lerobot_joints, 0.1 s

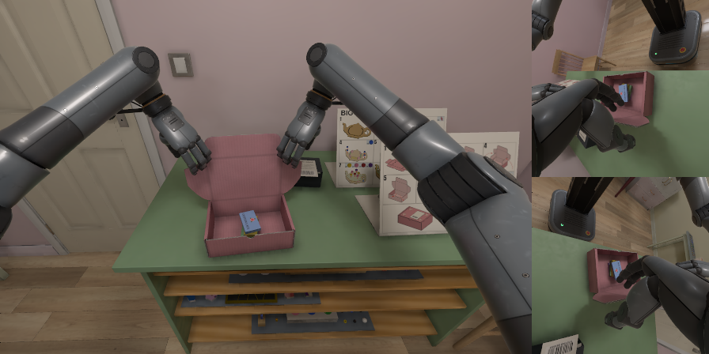R joints 85 36 -44 57 100 -104 -103, 677 -114 1029, 39 5 -92, -71 65 -27, 60, tips 17 8 124, 27 86 125, 6 84 124, -16 84 121. L joints 78 55 -45 76 108 -98 -91, 645 193 1030, 39 3 -92, 57 78 27, 59, tips 17 -9 123, 27 -85 125, 6 -85 124, -16 -84 121. Torso joints 550. Base. Camera 137 -3 1323, 82 -2 -57, -3 -100 0
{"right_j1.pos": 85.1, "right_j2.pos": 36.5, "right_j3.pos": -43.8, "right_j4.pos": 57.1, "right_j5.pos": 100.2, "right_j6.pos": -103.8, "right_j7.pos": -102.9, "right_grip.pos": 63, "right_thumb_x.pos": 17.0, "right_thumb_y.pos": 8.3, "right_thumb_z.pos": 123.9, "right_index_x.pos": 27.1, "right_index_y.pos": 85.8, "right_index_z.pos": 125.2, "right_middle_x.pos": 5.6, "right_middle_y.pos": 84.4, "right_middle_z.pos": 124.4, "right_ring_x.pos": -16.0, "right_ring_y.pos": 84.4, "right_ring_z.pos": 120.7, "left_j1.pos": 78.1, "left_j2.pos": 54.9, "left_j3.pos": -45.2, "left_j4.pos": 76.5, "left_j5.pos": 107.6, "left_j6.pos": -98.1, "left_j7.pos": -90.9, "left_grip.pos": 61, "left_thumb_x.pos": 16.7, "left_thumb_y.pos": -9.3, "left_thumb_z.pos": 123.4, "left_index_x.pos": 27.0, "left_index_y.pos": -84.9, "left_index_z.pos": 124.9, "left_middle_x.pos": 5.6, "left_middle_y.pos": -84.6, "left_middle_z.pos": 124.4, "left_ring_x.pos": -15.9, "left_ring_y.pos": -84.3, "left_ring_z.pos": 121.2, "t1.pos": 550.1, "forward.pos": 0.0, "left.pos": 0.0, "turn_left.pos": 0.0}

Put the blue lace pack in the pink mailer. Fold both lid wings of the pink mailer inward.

{"right_j1.pos": 86.5, "right_j2.pos": 32.7, "right_j3.pos": -45.5, "right_j4.pos": 53.7, "right_j5.pos": 98.6, "right_j6.pos": -104.5, "right_j7.pos": -106.4, "right_grip.pos": 55, "right_thumb_x.pos": 16.9, "right_thumb_y.pos": 11.5, "right_thumb_z.pos": 123.9, "right_index_x.pos": 27.1, "right_index_y.pos": 82.2, "right_index_z.pos": 125.2, "right_middle_x.pos": 5.6, "right_middle_y.pos": 79.4, "right_middle_z.pos": 124.4, "right_ring_x.pos": -15.9, "right_ring_y.pos": 79.4, "right_ring_z.pos": 120.7, "left_j1.pos": 79.3, "left_j2.pos": 50.9, "left_j3.pos": -46.9, "left_j4.pos": 73.7, "left_j5.pos": 105.9, "left_j6.pos": -99.4, "left_j7.pos": -93.9, "left_grip.pos": 51, "left_thumb_x.pos": 16.7, "left_thumb_y.pos": -14.5, "left_thumb_z.pos": 123.4, "left_index_x.pos": 27.0, "left_index_y.pos": -80.3, "left_index_z.pos": 124.9, "left_middle_x.pos": 5.6, "left_middle_y.pos": -79.6, "left_middle_z.pos": 124.4, "left_ring_x.pos": -15.9, "left_ring_y.pos": -79.5, "left_ring_z.pos": 121.2, "t1.pos": 550.1, "forward.pos": 0.0, "left.pos": 0.0, "turn_left.pos": 0.0}
